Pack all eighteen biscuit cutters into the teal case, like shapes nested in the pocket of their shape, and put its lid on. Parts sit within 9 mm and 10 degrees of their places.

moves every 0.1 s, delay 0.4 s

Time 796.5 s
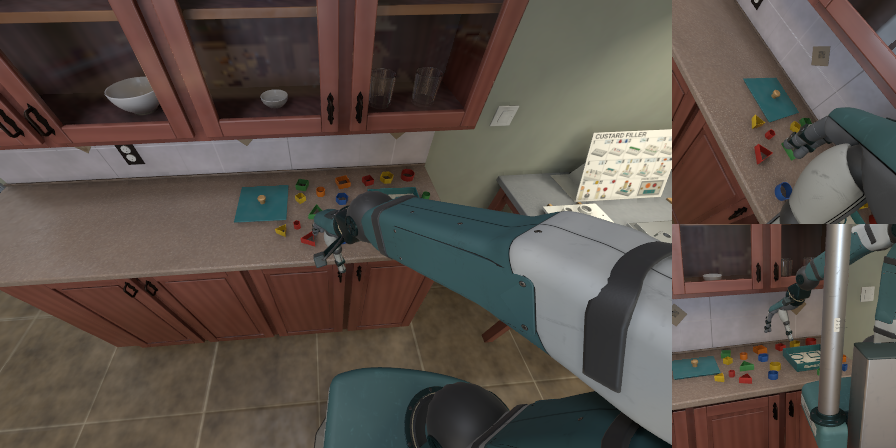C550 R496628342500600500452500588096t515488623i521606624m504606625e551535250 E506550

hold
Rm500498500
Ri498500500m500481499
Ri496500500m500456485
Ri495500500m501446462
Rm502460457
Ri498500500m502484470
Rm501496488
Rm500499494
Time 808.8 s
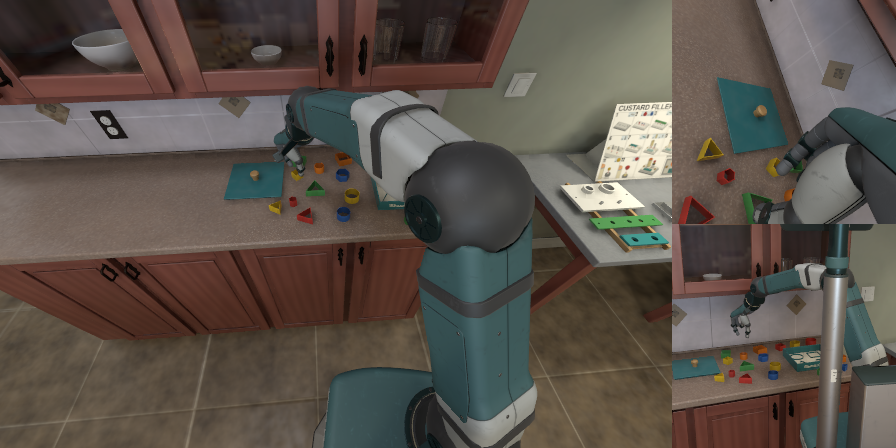C550 R473614398513599510436500577020t515522625i515571625m506544574e527545295 E506550

R500520500e500520499
R500520500e500520499
R500519500e501520499
R501519500e500520499
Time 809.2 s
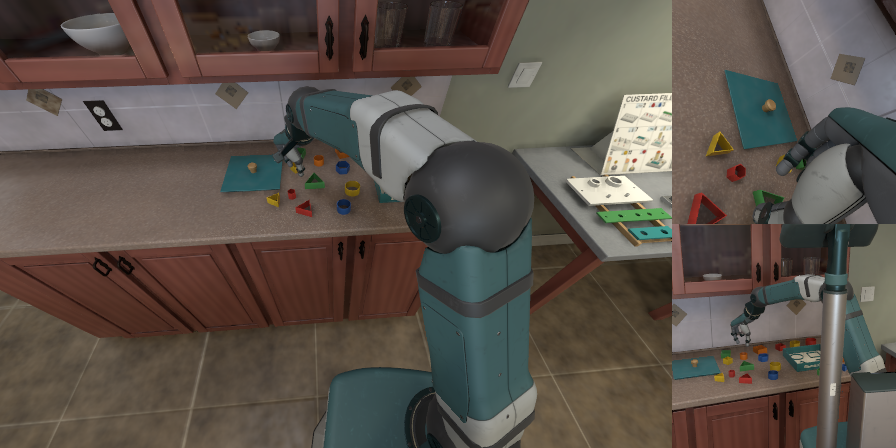C550 R473615398513599510436500577020t515522625i515571625m506544574e527544295 E506550

R501520500e500520499
R500520500e500520499
R500520500e500520499
R500520500e500520499
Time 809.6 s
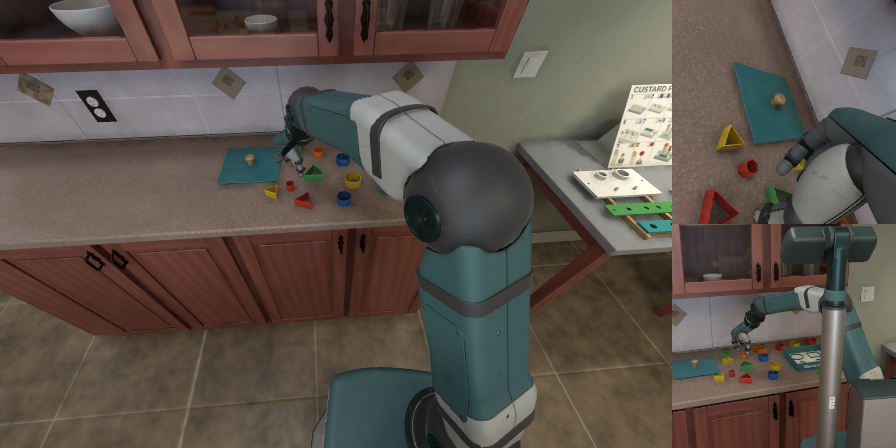C550 R473615398513599510436500577020t515522625i515571625m506544574e527544295 E506550

R500520500e500520499
R500519500e500520499
R500516500e501520499
R500511500e501517498
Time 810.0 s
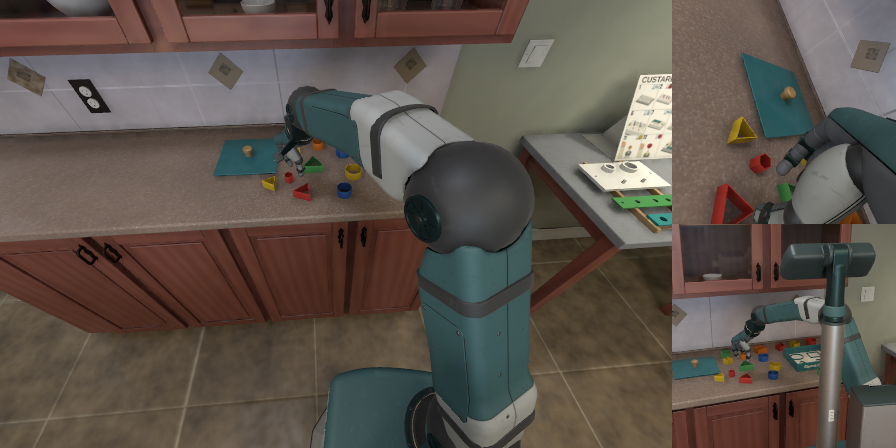C550 R473614398513599510436500577020t515522625i515571625m506544574e527544295 E506550

R500507500e501510499
hold
hold
R496501508501499500500
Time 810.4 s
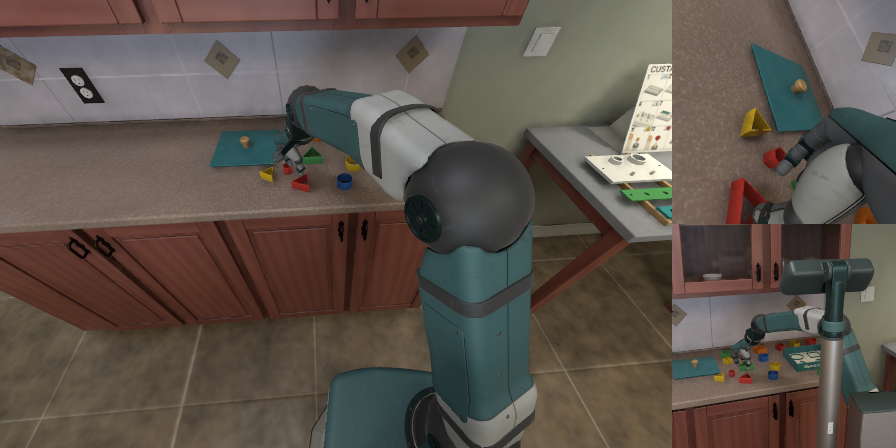C550 R473614398513599510436500577020t515522625i515571625m506544574e527544295 E506550

R491502517502498499500
R486504527502497498500
R483504533502496498500
R483504533502496498500
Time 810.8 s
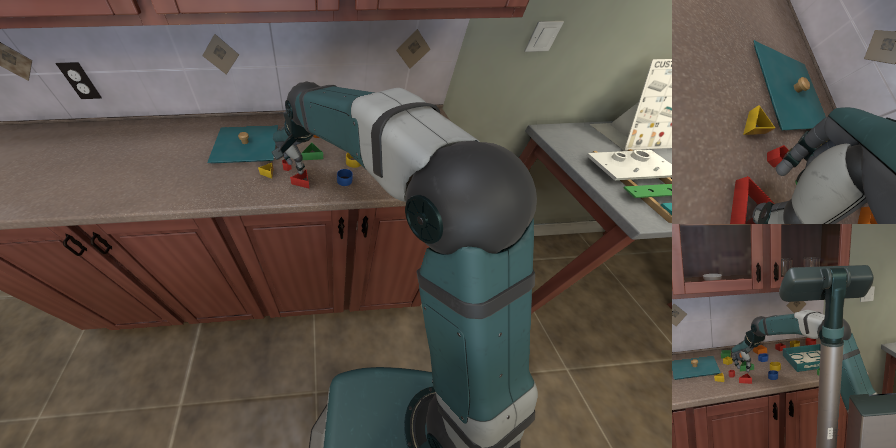C550 R473613398513599510436500577020t515522625i515571625m506544574e527544295 E506550

R485504527502497498500
R490507518502498499500
R495510509
R498507503501499500500
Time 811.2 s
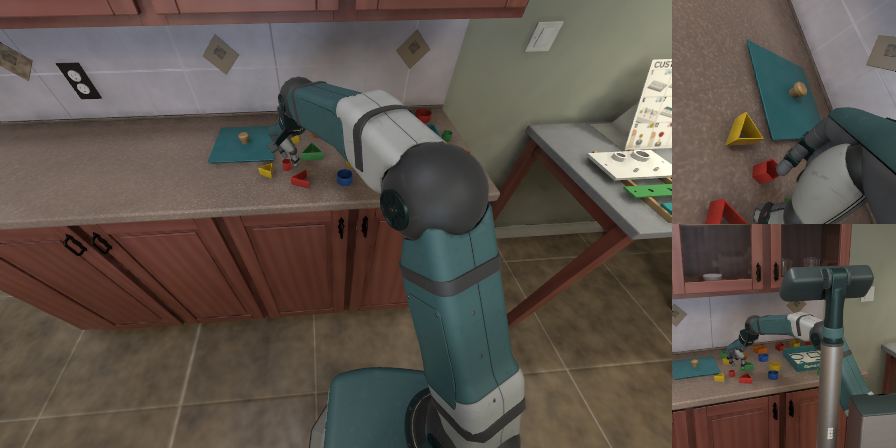C550 R467614408515598513433500574020t515522625i515571625m506544574e522551304 E506550

hold
R500500500
hold
R500501500
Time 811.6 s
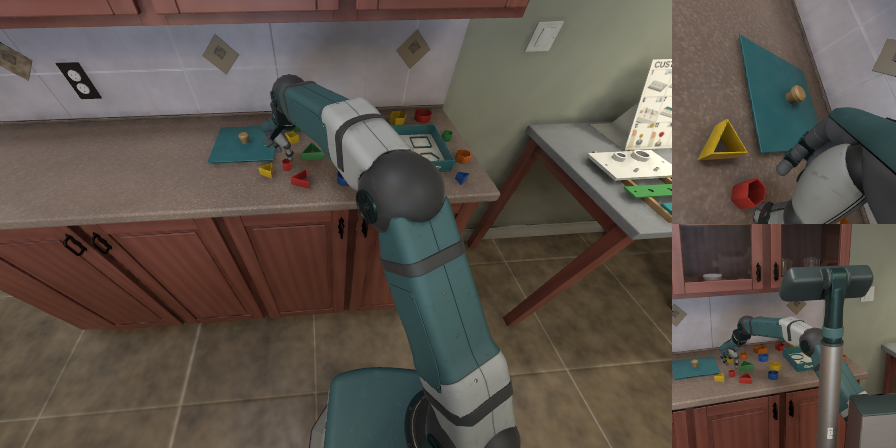C550 R463617417516597515430500572020t515522625i515571625m506544574e518558312 E506550

R500508500
R500515500501499499500t500507500i500494500
R500519500i500490500
R500517500t500506500i500494500
R500511500t499505500i500495500
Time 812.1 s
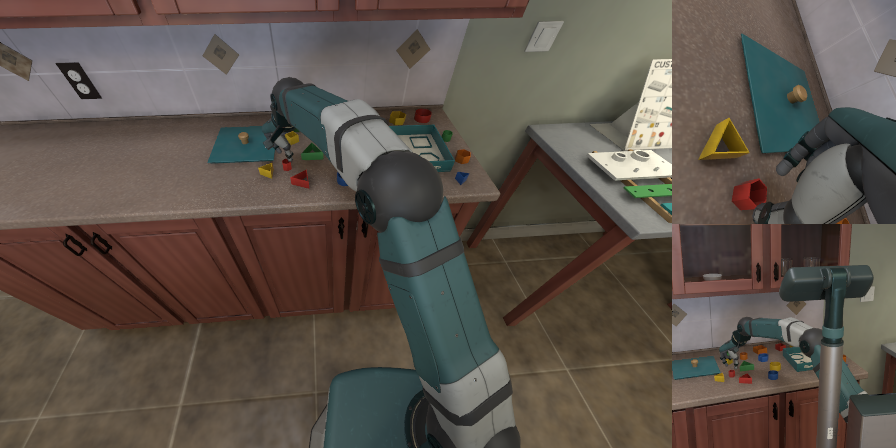C550 R463617417516597516430500571020t515522625i515571625m506544574e518558312 E506550

Rt500503499i500497499m500500499
Rm500500498
hold
R500500500500501500500m500500498
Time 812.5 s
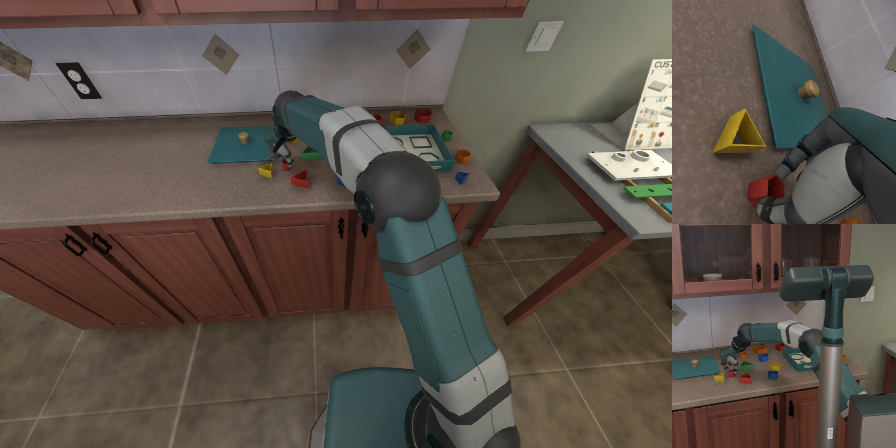C550 R463624417517597517429500570012t515528625i515565626m506544574e518559313 E506550

R501500500498503502500
R501500501497506503500
R501500502495510505500
R501499502494512507500
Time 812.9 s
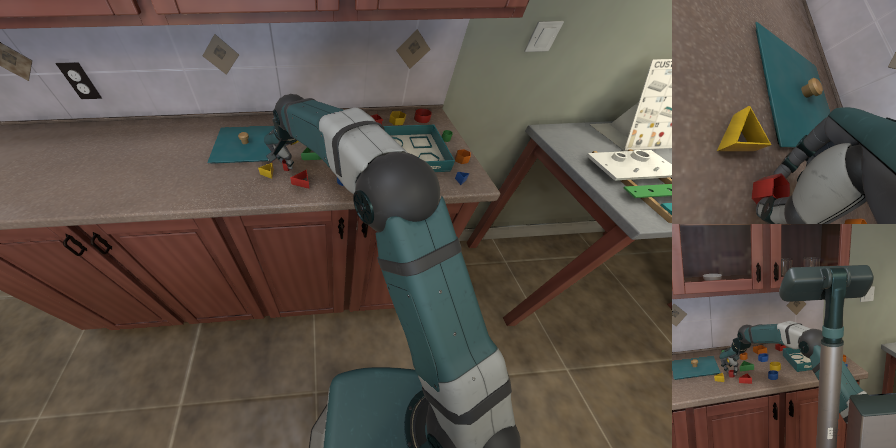C550 R463625417517597517429500570011t515528624i515564625m506544573e518559313 E506550

R501499501494513508500
R502500501495514508500
R502500501496513508500
R502499501497510506500
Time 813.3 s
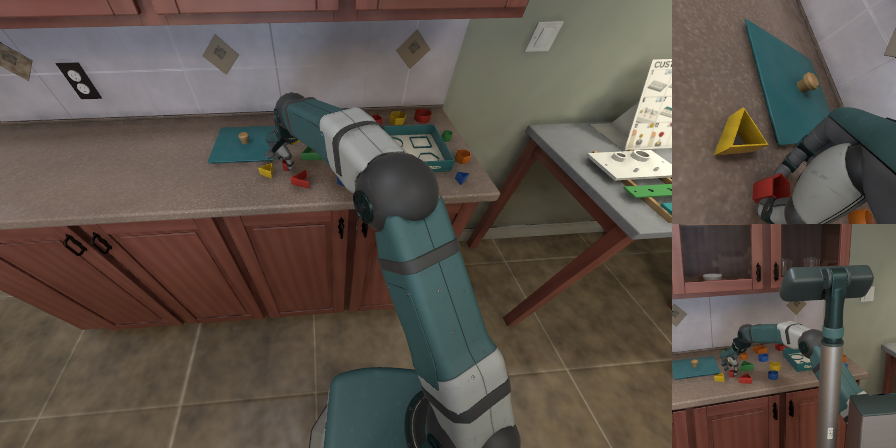C550 R463625417513598511435500576011t515528624i515564625m506544572e518560314 E506550

R501495500
R500491500500499499500
R499486500502494496500
R499483499503491495500
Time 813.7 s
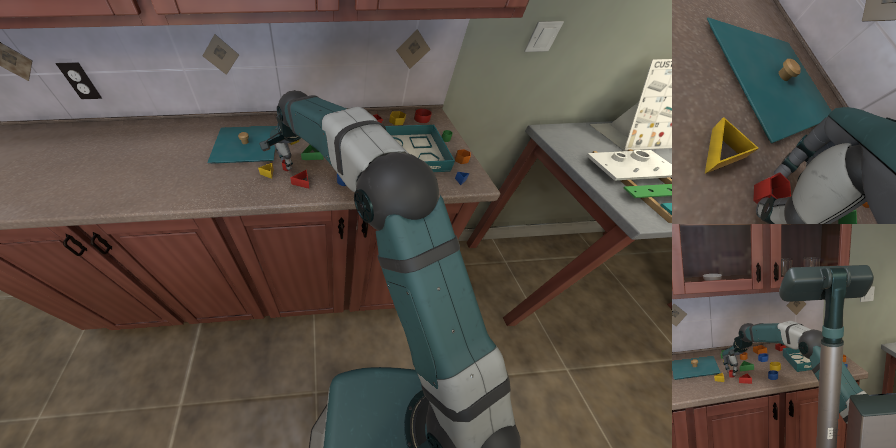C550 R463625417502600502452500587011t515528624i515564625m506544572e518560314 E506550

R499481499504490494500
R501481499504490494500
R506484500503492495500
R514487500503495496500
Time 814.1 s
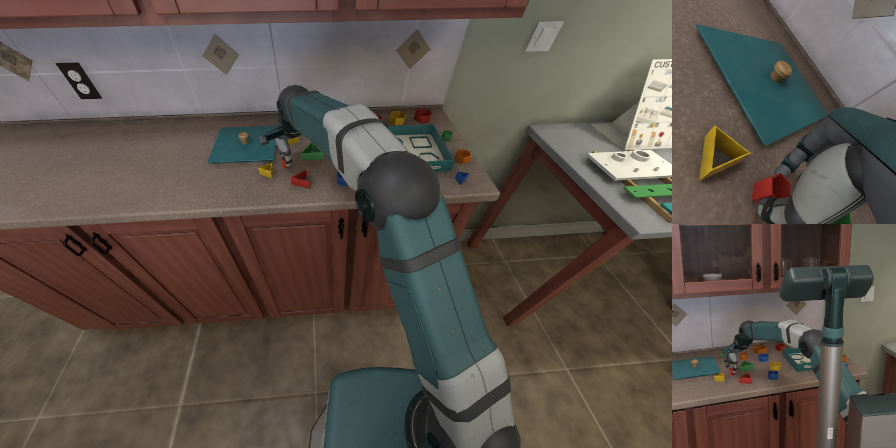C550 R463622417503600502452500588011t515528624i515564625m506544572e518560314 E506550

R528492502502500498500
R540497503501505499500
R548500504500507500500
R551500505499508500500
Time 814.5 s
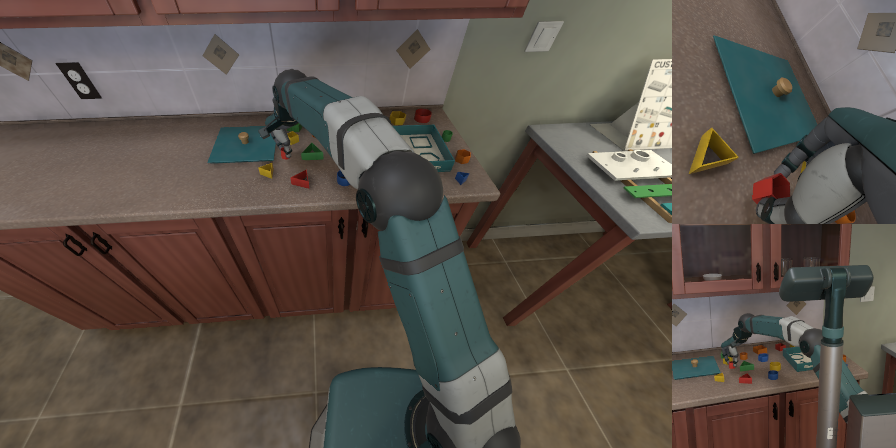C550 R464614417510599508440500580011t515528624i515564625m506544572e519559313 E506550

R553500505499509500500
R555501505500509500500
R555501505500509500500
R555500505500509499500
